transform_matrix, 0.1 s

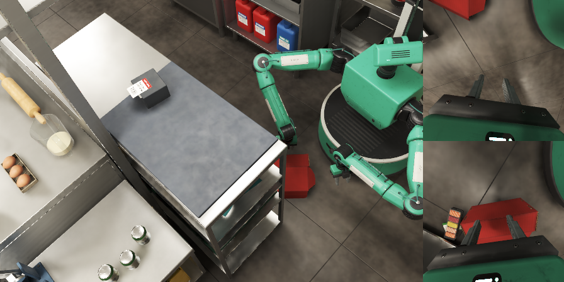R 484 -179 216, -6 -8 -100, -80 61 0, 60. L 434 184 310, 8 25 -97, -92 39 2, 43. Base. Camera 1241 622 2161, -20 -49 -85, -81 57 -14
right matrix: -0.602 -0.796 -0.062 0.484 -0.792 0.605 -0.077 -0.179 0.099 0.003 -0.995 0.216; gripper: 0.060
left matrix: -0.384 -0.920 0.085 0.434 -0.886 0.392 0.248 0.184 -0.261 0.020 -0.965 0.310; gripper: 0.043
base: 0.000 0.000 0.000

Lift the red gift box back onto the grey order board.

right matrix: -0.603 -0.795 -0.065 0.486 -0.791 0.606 -0.082 -0.175 0.105 0.002 -0.994 0.211
left matrix: -0.384 -0.920 0.085 0.434 -0.885 0.392 0.249 0.184 -0.262 0.021 -0.965 0.310
